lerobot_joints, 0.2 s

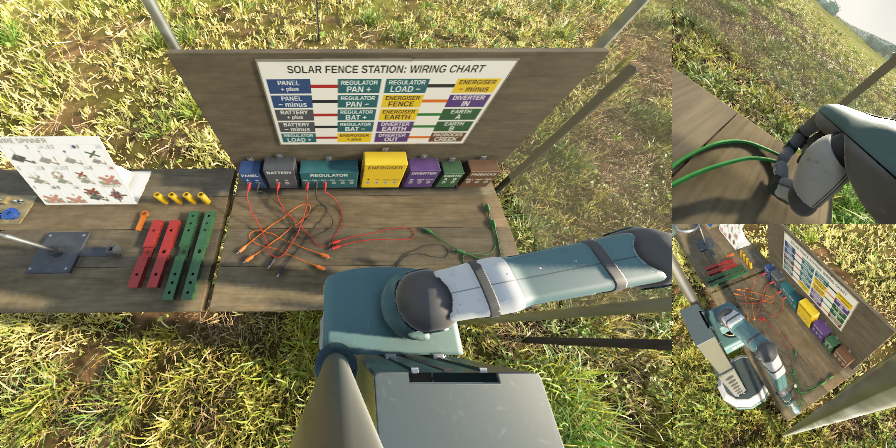R joints 80 68 98 -23 13, 177 -560 8, 14 0 -99, -2 -100 0, 0, tips 18 37 107, 19 51 108, 7 45 65. Torso joints 789. Base. Head 0 64. Camera 2 173 899, 44 0 -90, 0 -100 0
{"j1.pos": 80.5, "j2.pos": 67.6, "j3.pos": 98.2, "j4.pos": -23.4, "j5.pos": 13.4, "grip.pos": 0, "thumb_x.pos": 17.9, "thumb_y.pos": 36.7, "thumb_z.pos": 106.7, "index_x.pos": 19.2, "index_y.pos": 50.7, "index_z.pos": 108.1, "middle_x.pos": 6.7, "middle_y.pos": 44.5, "middle_z.pos": 65.3, "t1.pos": 788.5, "forward.pos": 0.0, "left.pos": 0.0, "turn_left.pos": 0.0, "pan.pos": 0.1, "tilt.pos": 63.9}

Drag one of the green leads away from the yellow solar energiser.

{"j1.pos": 80.5, "j2.pos": 67.5, "j3.pos": 98.4, "j4.pos": -23.6, "j5.pos": 13.4, "grip.pos": 0, "thumb_x.pos": 18.0, "thumb_y.pos": 39.8, "thumb_z.pos": 105.7, "index_x.pos": 20.1, "index_y.pos": 47.4, "index_z.pos": 106.1, "middle_x.pos": 6.6, "middle_y.pos": 44.6, "middle_z.pos": 64.7, "t1.pos": 788.5, "forward.pos": 0.0, "left.pos": 0.0, "turn_left.pos": 0.0, "pan.pos": 0.1, "tilt.pos": 63.9}
